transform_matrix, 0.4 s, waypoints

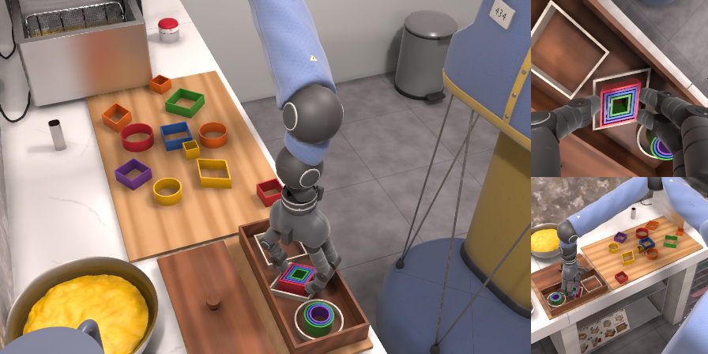R 730 125 54, -3 2 -100, -50 87 3, 45, tips 0 -34 177, 15 33 178, -15 33 178. Base. Camera 1139 753 958, -35 -66 -67, -88 47 0
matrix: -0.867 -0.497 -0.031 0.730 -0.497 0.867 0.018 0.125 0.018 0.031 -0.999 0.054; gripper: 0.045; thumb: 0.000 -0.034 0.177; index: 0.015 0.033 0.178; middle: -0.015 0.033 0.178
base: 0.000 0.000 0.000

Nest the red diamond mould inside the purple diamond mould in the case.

matrix: -0.867 -0.496 -0.043 0.730 -0.497 0.867 0.015 0.125 0.030 0.035 -0.999 0.054; gripper: 0.051; thumb: 0.000 -0.038 0.177; index: 0.015 0.037 0.178; middle: -0.015 0.037 0.178
